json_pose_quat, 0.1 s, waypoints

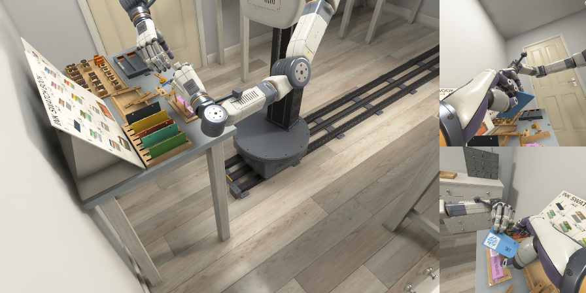R 598 -13 989, -21 45 -87, 73 67 17, 74, tips 15 2 124, 21 91 125, 4 91 125, -13 92 122, -27 92 108. L 590 55 970, -44 -85 -30, -19 41 -89, 0, tips 15 -40 124, 23 -52 125, 6 -52 125, -11 -42 56, -22 -42 51. Base. Camera 1072 717 1467, -46 -51 -72, -69 72 -6
{"right": {"position": [0.598, -0.013, 0.989], "rotation": [0.186, -0.370, -0.894, -0.172], "gripper": 0.074, "thumb": [0.015, 0.002, 0.124], "index": [0.021, 0.091, 0.125], "middle": [0.004, 0.091, 0.125], "ring": [-0.013, 0.092, 0.122], "little": [-0.027, 0.092, 0.108]}, "left": {"position": [0.590, 0.055, 0.970], "rotation": [0.242, -0.045, -0.806, 0.539], "gripper": 0.000, "thumb": [0.015, -0.040, 0.124], "index": [0.023, -0.052, 0.125], "middle": [0.006, -0.052, 0.125], "ring": [-0.011, -0.042, 0.056], "little": [-0.022, -0.042, 0.051]}, "base": [0.000, 0.000, 0.000]}

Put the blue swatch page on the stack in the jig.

{"right": {"position": [0.597, -0.015, 0.990], "rotation": [0.183, -0.371, -0.893, -0.175], "thumb": [0.015, 0.003, 0.125], "little": [-0.028, 0.094, 0.108]}, "left": {"position": [0.580, 0.057, 0.973], "rotation": [0.272, -0.040, -0.775, 0.569], "thumb": [0.016, -0.053, 0.118], "index": [0.022, -0.047, 0.123], "middle": [0.006, -0.047, 0.122], "ring": [-0.010, -0.042, 0.056]}}
